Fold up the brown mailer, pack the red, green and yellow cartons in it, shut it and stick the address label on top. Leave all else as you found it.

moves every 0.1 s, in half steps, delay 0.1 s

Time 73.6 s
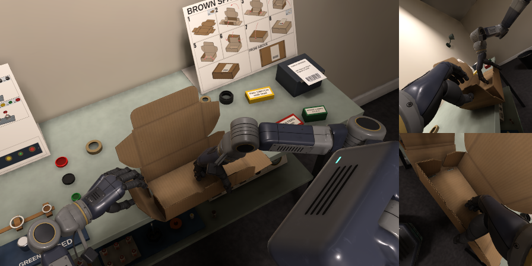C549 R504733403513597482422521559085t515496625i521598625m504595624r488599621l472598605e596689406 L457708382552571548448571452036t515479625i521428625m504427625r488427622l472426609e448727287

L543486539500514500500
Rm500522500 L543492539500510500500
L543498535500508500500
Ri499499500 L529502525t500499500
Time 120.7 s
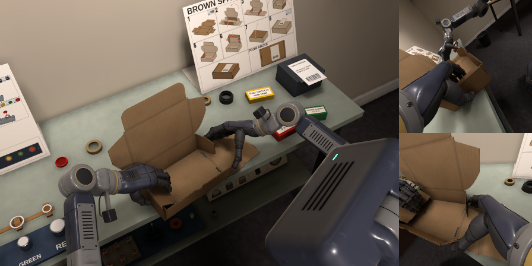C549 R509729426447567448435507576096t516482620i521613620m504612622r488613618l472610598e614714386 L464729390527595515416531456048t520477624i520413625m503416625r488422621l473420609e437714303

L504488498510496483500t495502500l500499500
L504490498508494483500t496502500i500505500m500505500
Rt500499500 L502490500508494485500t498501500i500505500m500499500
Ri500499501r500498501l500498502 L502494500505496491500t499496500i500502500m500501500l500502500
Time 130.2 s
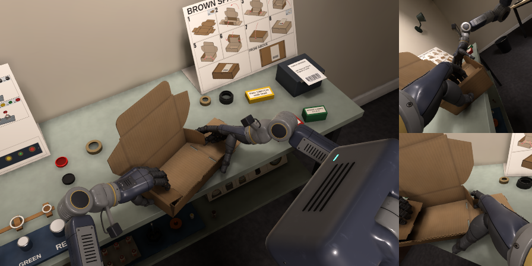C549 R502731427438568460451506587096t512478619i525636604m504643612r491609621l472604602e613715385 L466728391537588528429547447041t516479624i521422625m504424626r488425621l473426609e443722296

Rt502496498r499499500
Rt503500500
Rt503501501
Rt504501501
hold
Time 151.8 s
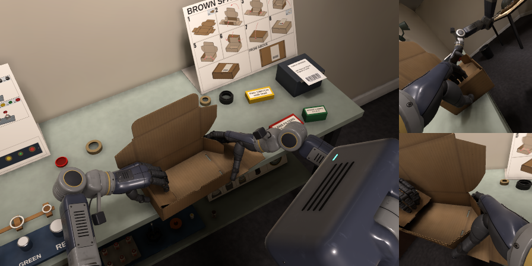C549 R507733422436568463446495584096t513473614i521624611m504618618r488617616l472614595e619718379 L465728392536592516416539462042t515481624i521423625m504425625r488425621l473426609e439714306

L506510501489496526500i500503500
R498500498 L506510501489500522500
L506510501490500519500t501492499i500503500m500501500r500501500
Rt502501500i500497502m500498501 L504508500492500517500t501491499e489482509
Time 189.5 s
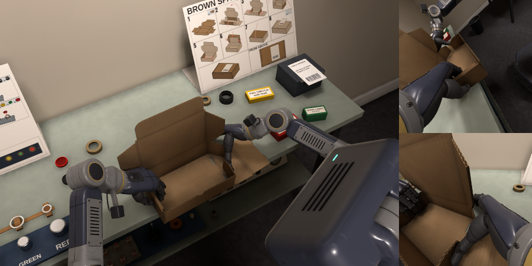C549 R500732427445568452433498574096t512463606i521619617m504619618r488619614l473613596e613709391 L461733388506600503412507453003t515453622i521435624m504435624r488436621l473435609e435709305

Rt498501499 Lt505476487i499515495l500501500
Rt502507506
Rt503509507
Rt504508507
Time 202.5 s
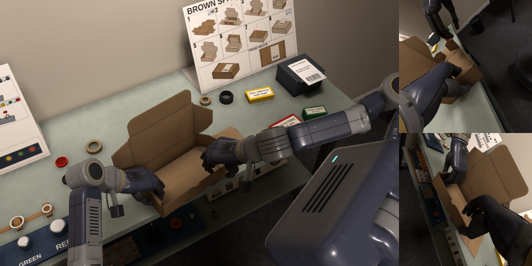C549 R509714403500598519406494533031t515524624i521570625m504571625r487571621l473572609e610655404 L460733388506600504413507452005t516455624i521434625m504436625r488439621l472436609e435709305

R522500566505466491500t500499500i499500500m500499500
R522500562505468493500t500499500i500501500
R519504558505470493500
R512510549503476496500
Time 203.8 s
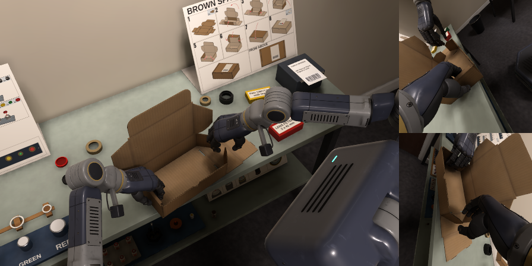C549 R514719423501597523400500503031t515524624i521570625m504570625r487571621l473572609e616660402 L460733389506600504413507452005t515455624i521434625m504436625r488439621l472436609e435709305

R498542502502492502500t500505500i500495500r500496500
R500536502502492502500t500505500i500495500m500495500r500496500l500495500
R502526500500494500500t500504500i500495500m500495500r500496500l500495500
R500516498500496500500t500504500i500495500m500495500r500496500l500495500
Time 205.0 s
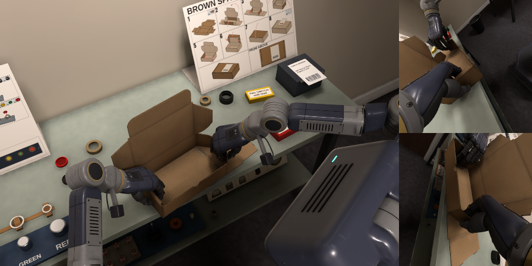C549 R513730424499597524400500495000t515538625i521554626m504553626r487556621l473554609e616669403 L461733388506600504413507452005t515455624i521434625m504436625r488439621l472436609e435709305

R499508504t504533482i498483491m501493495
R499508504t505535481i498480490m501491495
R500510504t504533482
R502512504
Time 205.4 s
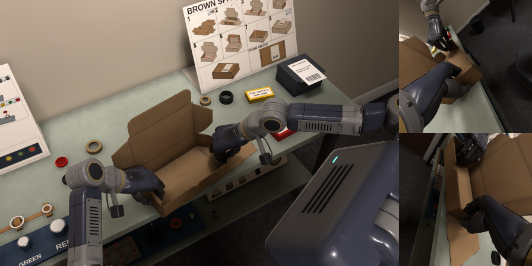C549 R512731425498597524400499495000t517541624i526552625m505553624r487549621l473550609e615669403 L461732388506600504413507452005t515455624i521434625m504436625r488439621l472436609e435709306

R501514508t504533482
R501516506
hold
hold
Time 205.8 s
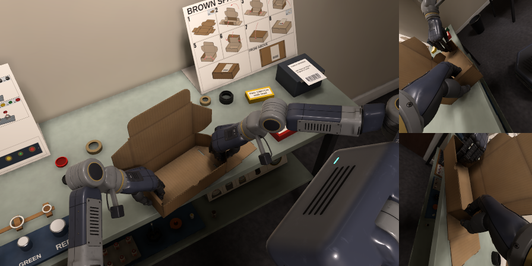C549 R512731425498597524400499495000t515541623i522553625m505554625r487548621l473550609e615670404 L461732388506600504413507452005t516455624i521434625m504436625r488439621l472436609e435709306

hold
R504506500t502517493i499490496m500495498 Lt500489496i500508498m500504499l500501500
R506500497t501500500i500499500m500499500 Lt500488495m500504498
R505494495t500499500i500501500m500501500r500502500l500502500
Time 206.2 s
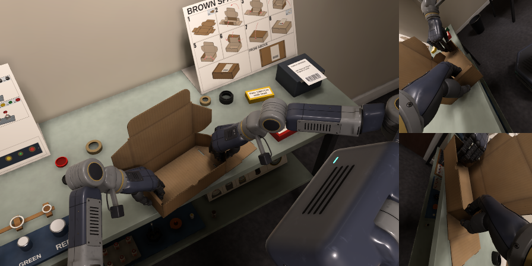C549 R512731425498597524400500495000t515541623i522553625m505554625r487548621l473550609e615670404 L461733388506600504413507452005t516455624i521434625m504437625r488439621l472436609e435709306

R503484494t500498500i500502500m500503500r500503500l500503500
R503454492t500497499i500503499m500504499r500505500l500505500
R504426487t500492500i500510500m500508500r500508500l500512500e507456495
R499426478500506502500t500484501i499517500m500516501r500517500l500519500
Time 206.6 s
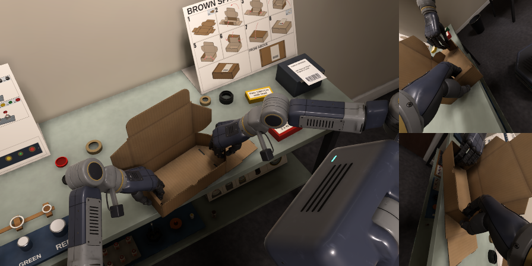C549 R513722424499597524400500495007t515536623i522558625m505559624r487554621l473556609e616664403 L460733389506600504413507452005t515455624i521434625m504437624r488439621l472437609e434710306

R490440467497512504500t500477501i499520500m500521501r500527500l499524501
R480464452495520509500t500474501i499525500m500522501r500530500l498527500
R470486439493530511500t500473500i500526500m500523500r500529500l499523498
R465494434493534511500t500473499i500527499m500527500r500526501l501519494
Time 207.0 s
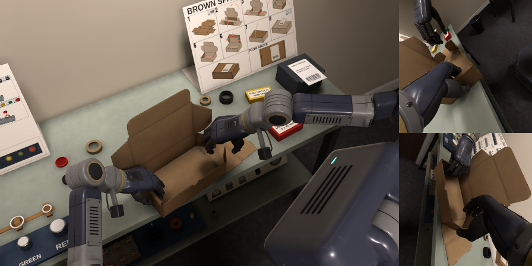C549 R510714416497597522400495507056t515511625i521583626m504582626r487583622l471585610e616658402 L460733389506600504413507452005t515455624i521434625m504437624r488439621l472437609e434710306

R465496434492534513500i500518498m500521499r500519500l502512495
R465496432492534513500t500490498
R465494432492534513500l499507497
R465494432492534513500l499506497
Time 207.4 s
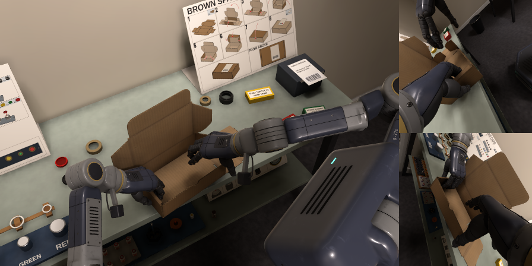C549 R501713399492598517408486536096t515488623i521604625m504606625r487606622l473600604e604656406 L460733388506600504413507452005t515455624i521434625m504437624r488439621l472437609e434710306

R465496434494534513500
R465494434494534513500e403510514
R463496434494534513500e392508508
R460504437496536513500e377512497
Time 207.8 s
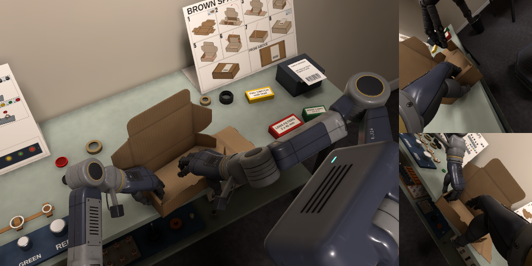C549 R493712385486598515422480559096t515488623i521604625m504606625r487606622l472604602e583658409 L460733389506600504413507452005t515455624i521434625m504437624r488439621l472437609e435709306

R455514443499536510500e367518484 Lt499488495i500509497
R447522450503534508500e365520471
R446528456507532505500e372524458
R460534469507524505500e409526463
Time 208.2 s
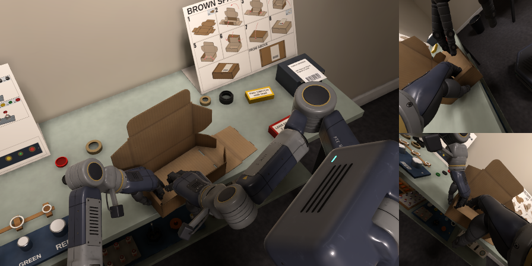C549 R481716374485597521442474577096t515488623i521604625m504606625r487606622l472604602e554663403 L460733388506600504413507452005t515455624i521435624m504437624r488439621l472437609e435709306

R476534483504512503500
R491520493
R502506498500502500500
hold
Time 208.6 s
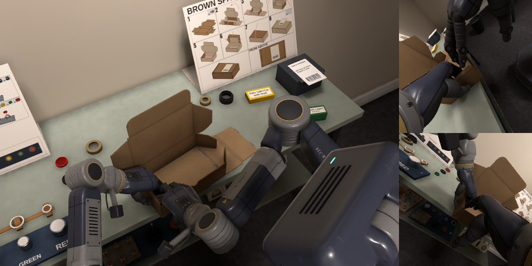C549 R478721372485596524447472580096t515488623i521604625m504606625r487606622l472604602e547666399 L460733388506600504413507452005t515455624i521435624m504437624r488439621l472437609e434710306

R502500498
hold
hold
L504498500
hold
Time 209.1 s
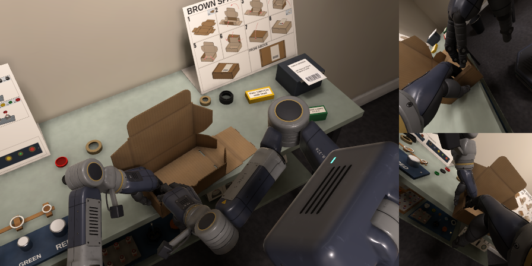C549 R478721372485596523447472580096t515488623i521604625m504606625r487606622l472604602e547666399 L460733388506600504413507452005t515455624i521435624m504437624r488439621l472437609e434710306

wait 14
Lt501487495
hold
hold
hold
R500502498498502500500 Le504492500
R498508498498504500500
R498510498
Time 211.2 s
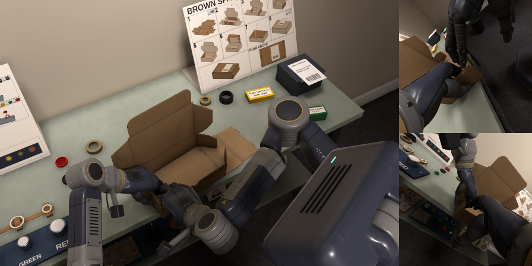C549 R477722372485596523448473581096t515488623i521604625m504606625r487606622l472604602e546666399 L461732389506600504413507452005t515455624i521435624m504437624r488439621l472437609e435709305

R500510500
R502508500
R502510500
R502512500
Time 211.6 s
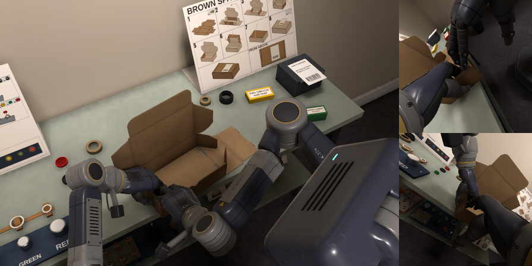C549 R477723372485596523448472581096t515488623i521606624m504606625r487606622l472604602e545667399 L461733388506600504413507452005t515455624i521435624m504437624r488439621l472437609e435709305

R502514502
R502516502
R502516502
R502518502i502497501
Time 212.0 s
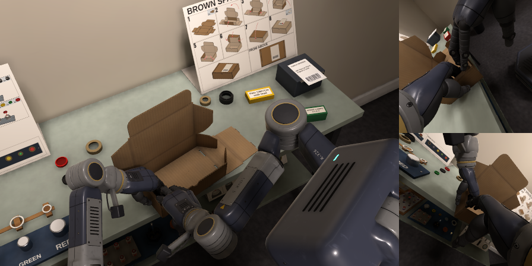C549 R477724371483596525449470581096t515488623i520609623m504606625r487606622l472604602e545668398 L461733388506600504413507452005t515455624i521435624m504437624r488439621l472437609e435709305

R502518502
Ri502498501
Ri502501500
hold
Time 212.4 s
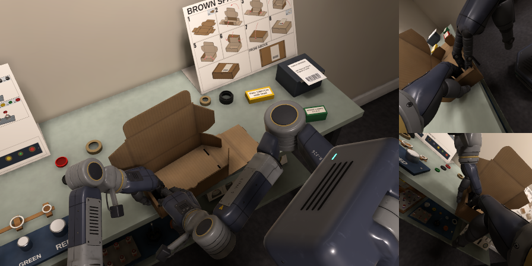C549 R477727372485596523449473581096t515488623i521603625m504606625r487606622l472604602e545669399 L460733388506600504412507452005t515456624i521436624m504437624r488438621l472437609e435709305

Ri502502499 Li499506499m501503500
L504498500
hold
R502500498
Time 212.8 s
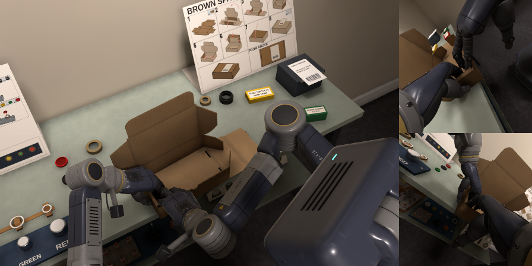C549 R477727372485596523449473581096t515488623i521604625m504606625r487606622l472604602e545669399 L460733388506600504412507452005t515456624i521436624m505437625r488438621l472437609e435709305

R502500498i501504498
R506498501
R508494503i501505498
R509488505
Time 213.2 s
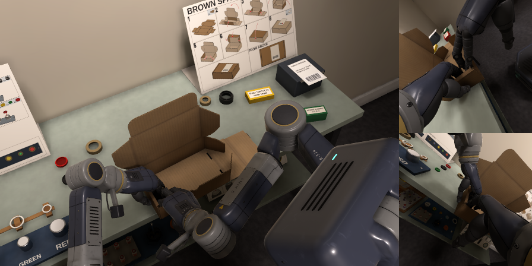C549 R478727372485596523448473581096t515488623i521603625m504606625r487606622l472604602e546669399 L461733388506600504412507452005t515456624i520436624m505437625r488438621l472437609e435709305

R508484503i501506498
R504480501i500505498
R500478498i499502499e502482502
R497480494
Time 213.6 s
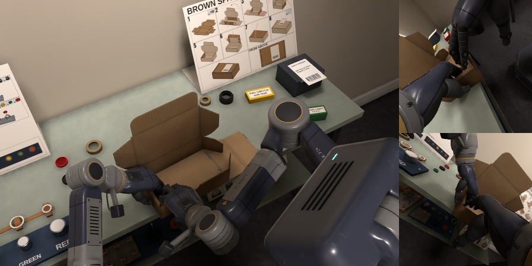C549 R478723373485596523448473581096t515488623i522608623m504606625r487606622l472604602e547667400 L461732389506600504412507452005t515456624i520436625m505437625r488438621l472437609e435709305

R493484493
R493492493
R493498493
R497500494
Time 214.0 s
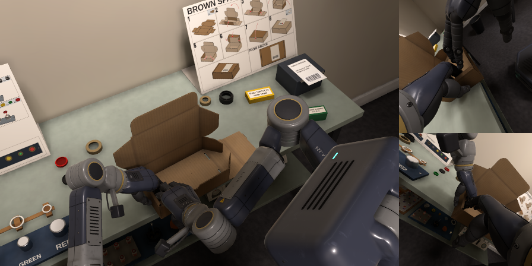C549 R477721371485596523448473581096t515488623i521607624m504606625r487606622l472604602e545666398 L461733388506600504413507452005t515456624i520436625m505437625r488438621l472437609e435708305

hold
hold
hold
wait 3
R498502498500504500500
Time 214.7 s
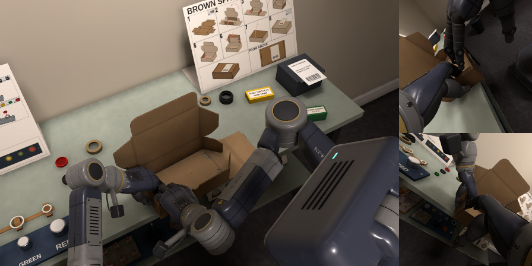C549 R476721371485596523448473581096t515488623i521607624m504606625r487606622l472604602e545666398 L461733388506600504412507452005t515456624i520436625m505437625r488438621l472437609e435708305

R494504497500508500500
R495508495
R500510496
R502508500 Lt503486495m499504498
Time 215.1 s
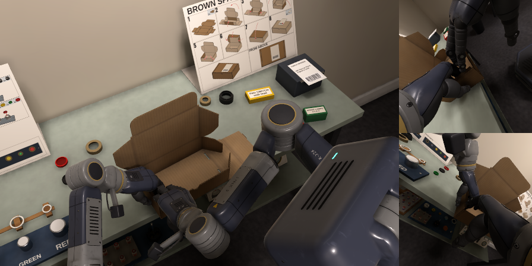C549 R475722370486596523451473583096t515488623i521607624m504606625r487606622l472604602e543667397 L461733388506600504413507452005t515456624i520436625m505437625r488438621l472437609e435708305

R502508500
R502508500
R502506500i500499501
hold
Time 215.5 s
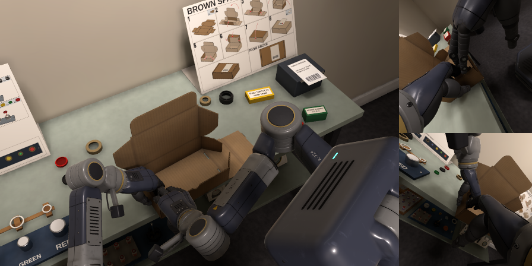C549 R475724371486596524451473583096t515488623i521608623m504606625r487606622l472604602e543668397 L461733388506600504412507452005t515456624i520436625m504437625r488438621l472437609e435708305

Ri500497501
hold
Ri500497501
R504504500i500497501
R504506500i500496501
R504508500
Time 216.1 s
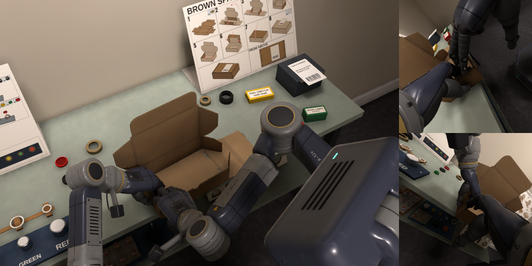C549 R475724371486596524451472583096t515488623i521607623m504606625r487606622l472604602e543669397 L461733388506600504412507452005t515456624i520436625m504437625r488438621l472437609e435708305

R504510500
R504512500i499495502
R504514501i499493502
R504514501i499490503
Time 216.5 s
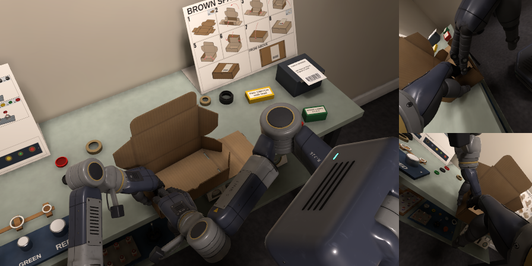C549 R475725370485596525451471582096t515488623i522609623m504606625r487606622l472604602e542669397 L461733388506600504412507452005t515456624i520436625m504437625r488438621l472437609e435708305

Ri499488503
Ri498486504
R506512501496502497500i498484504
Ri498482505
hold
